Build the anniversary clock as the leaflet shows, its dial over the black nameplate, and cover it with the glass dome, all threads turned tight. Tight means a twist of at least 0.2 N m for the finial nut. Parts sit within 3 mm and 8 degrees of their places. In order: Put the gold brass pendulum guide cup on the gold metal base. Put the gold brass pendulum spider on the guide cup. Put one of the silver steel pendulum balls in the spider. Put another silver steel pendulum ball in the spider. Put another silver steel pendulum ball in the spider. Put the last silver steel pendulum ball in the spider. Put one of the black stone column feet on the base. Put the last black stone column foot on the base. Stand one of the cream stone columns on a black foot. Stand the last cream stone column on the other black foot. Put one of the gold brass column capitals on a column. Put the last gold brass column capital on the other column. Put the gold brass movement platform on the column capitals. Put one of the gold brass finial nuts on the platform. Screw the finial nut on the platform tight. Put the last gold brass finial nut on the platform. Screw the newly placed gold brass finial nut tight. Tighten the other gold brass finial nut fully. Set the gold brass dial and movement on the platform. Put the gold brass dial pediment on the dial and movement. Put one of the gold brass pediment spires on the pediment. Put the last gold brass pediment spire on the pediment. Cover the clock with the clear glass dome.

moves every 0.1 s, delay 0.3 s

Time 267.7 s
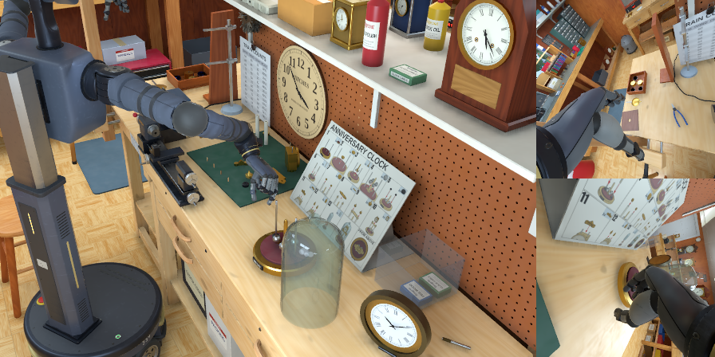C533 R495761622483589459588495452023t515521625i515573626m507544574r490540566l478539560e448678592 L355668798500600500452500412096t515512623i521394624m504394625r487393622l472396602e270655778

R485499543512512493500
R485499543512511493500
R485500542511511492500
R486500539510511493500
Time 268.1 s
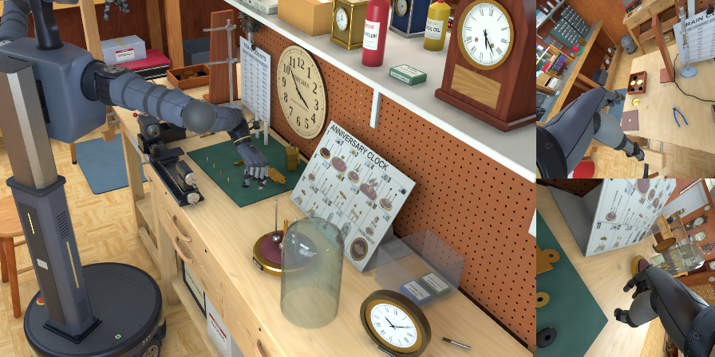C533 R489761642488597479577496437023t515521625i515573626m507544574r490540566l478539560e453679598 L355668798500600500452500412096t515512623i521394624m504394625r487393622l472396602e270655778

R489500530508508495500
R493501520505505496500
R496506511503503498500
R497512506502502499500
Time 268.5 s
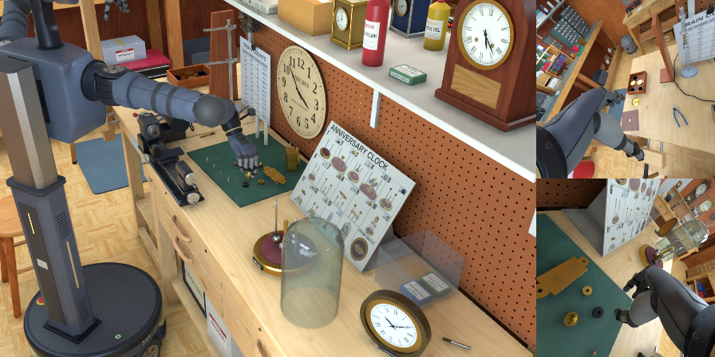C533 R483761661497600495566499425023t515521625i515573626m507544574r490540566l478539560e460680608 L355668798500600500452500412096t515512623i521394624m504394625r487393622l472396602e270655778

R499514503
R500513501
R500508500
hold
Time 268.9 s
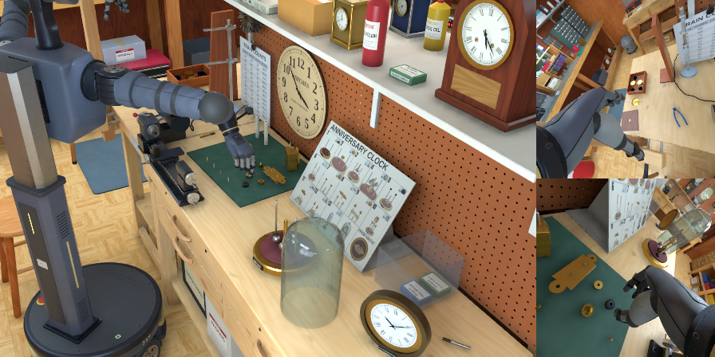C533 R481764665500600500562500422023t515521625i515573626m507544574r490540566l478539560e462680614 L355668798500600500452500412096t515512623i521394624m504394625r487393622l472396602e270655778

hold
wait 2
R500506500
R500513500
R500516500
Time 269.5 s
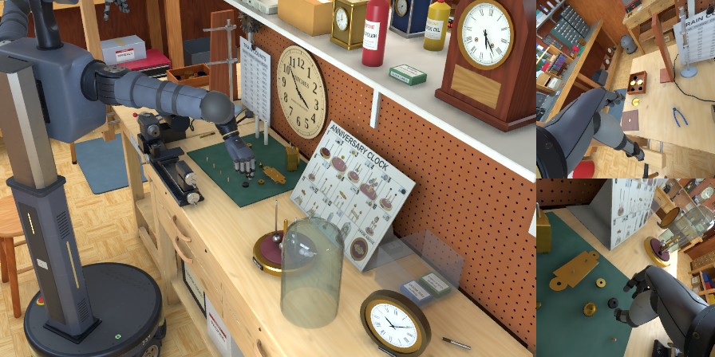C533 R481767666500600500562500422023t515521625i515573626m507544574r490540566l478539560e463681616 L355668798500600500452500412096t515512623i521394624m504394625r487393622l472396602e270655778

R500516500
R500514500
R500512499
R500507499
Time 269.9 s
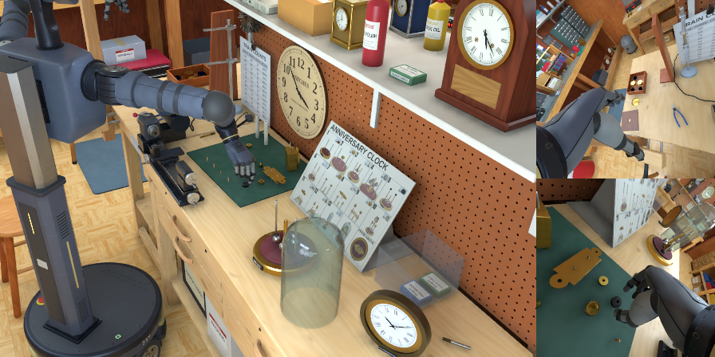C533 R481772666500600500562500422023t515521625i515573626m507544574r490540566l478539560e464682618 L355668798500600500452500412096t515512623i521394624m504394625r487393622l472396602e270655778

hold
Rt500506500i500494500
hold
Ri500493500
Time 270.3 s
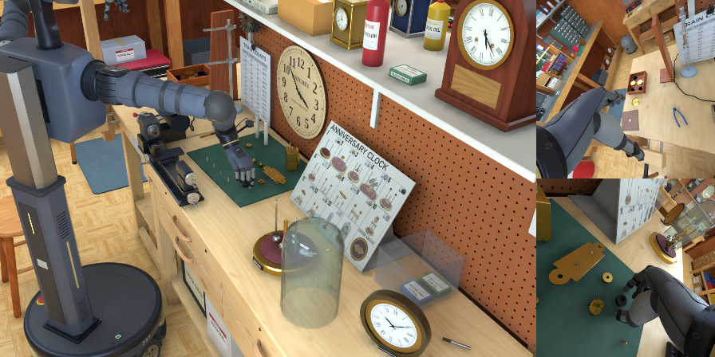C533 R481776666500600500562500422023t515521625i515573626m507544574r490540566l478539560e465683621 L354668798500600500452500412096t515512623i521394624m504394625r487393622l472396602e270655778

R499503500t500506500i500492500
Rt500505500i501491500
Rt500505500i501490499
Rt500505500i501488499
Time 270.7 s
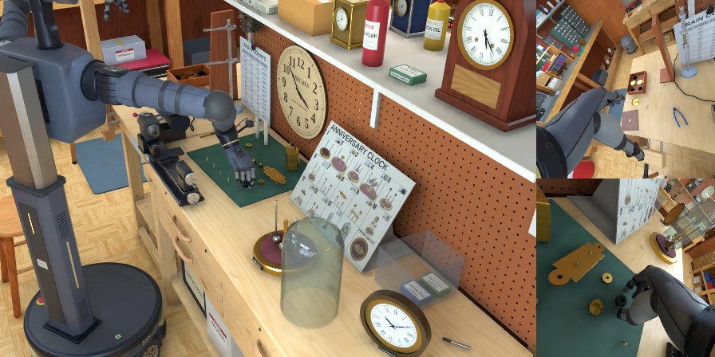C533 R482776665501600500562499422017t515525625i515572626m507544574r490540566l478539560e465683621 L354668798500600500452500412096t515512623i521394624m504394625r487393622l472396602e270655778

Rt500505500i501488499
Rt500502499i501492498
Rt501507497i502488496m500500499r500500499l500500499
Rt501511496i503484494m500500497r500500497l501500497
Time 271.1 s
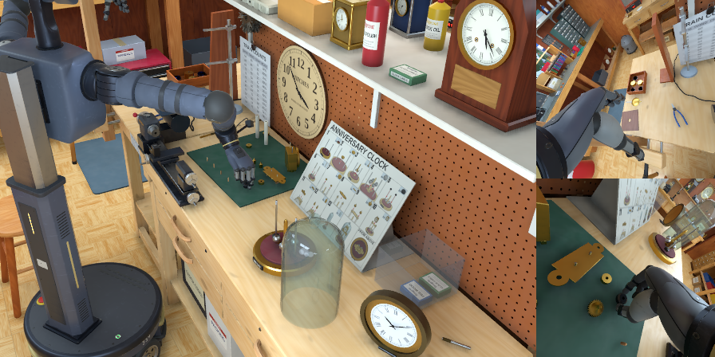C533 R482776665501600499562499422010t515531625i515567627m507544574r490540566l478539560e465683621 L354668798500600500452500412096t515512623i521394624m504394625r487393622l472396602e270655778

Rt501514496i502483495
R499501501m500500497r500500497l501501497
R499498501i502485496m500500497r500500497l501501497
R499493501m500500497
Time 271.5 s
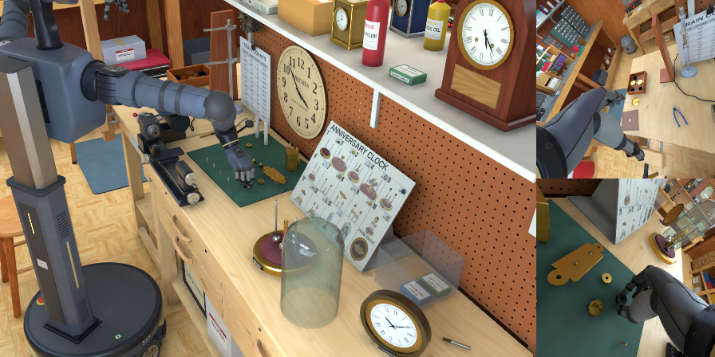C533 R481776665501600499562499422008t515531624i515565626m507544573r490540565l479539559e465683621 L354668798500600500452500412096t515512623i521394624m504394625r487393622l472396602e270655778

R500487500m500500497r500500497l500500498
R500485499m500500497r500500497l500500498
R500486500
R500490500m500500497r500501498l500501498
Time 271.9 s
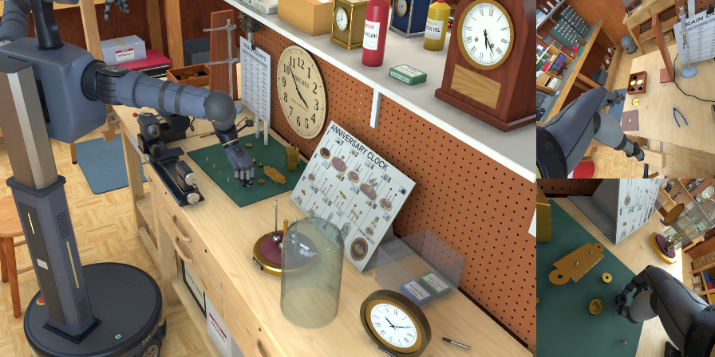C533 R481775666500600500562500422008t515530624i515564626m507544569r490540561l479540555e465682620 L355668798500600500452500412096t515512623i521394624m504394625r487393622l472396602e270655778

R500495500
Rm500500497
Rm500501498r499501499l500501499
hold
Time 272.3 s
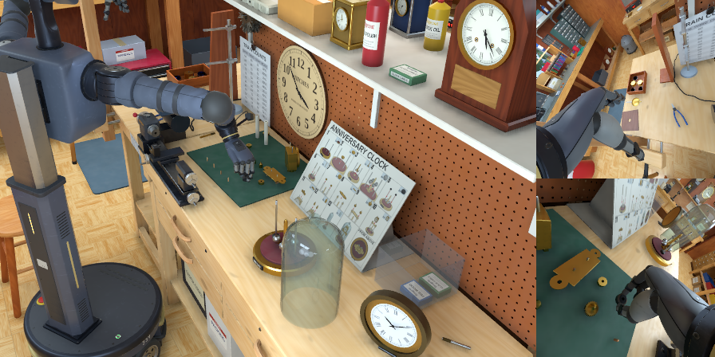C533 R481769666500600500562500422008t515530624i515564626m507544566r490540558l479540553e464681617 L355668798500600500452500412096t515512623i521394624m504394625r487393622l472396602e270655778

R500497500
R500491500t502514496r500502499
R500486499
R501485497
